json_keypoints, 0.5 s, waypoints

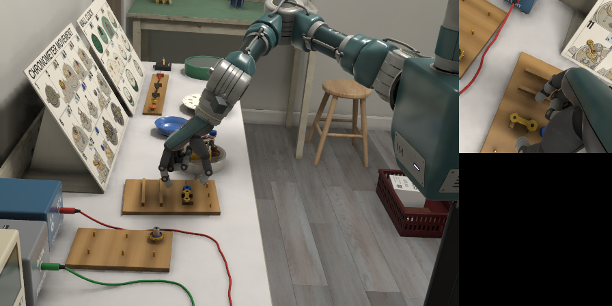R 507 -129 57, -14 19 -97, 98 -13 -17, 35, tips 18 14 120, 14 85 124, 6 43 74, -10 40 66, -21 40 59. Camera 600 920 623, -15 -89 -43, -99 13 8
{"arm": {"points": [524.1, -152.7, 173.3, 480.3, -125.8, 61.4, 534.4, -133.1, 52.2], "thumb": [17.8, 14.0, 120.5], "index": [14.3, 85.2, 123.7], "middle": [6.4, 43.3, 74.1], "ring": [-10.0, 40.3, 65.7], "little": [-21.4, 39.6, 59.1]}}

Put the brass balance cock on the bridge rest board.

{"arm": {"points": [524.2, -152.8, 173.2, 463.1, -123.5, 64.2, 551.8, -135.4, 49.1], "thumb": [15.4, -12.2, 122.7], "index": [14.9, 105.0, 124.4], "middle": [6.5, 43.4, 73.6], "ring": [-10.0, 40.2, 65.7], "little": [-21.2, 39.5, 59.1]}}
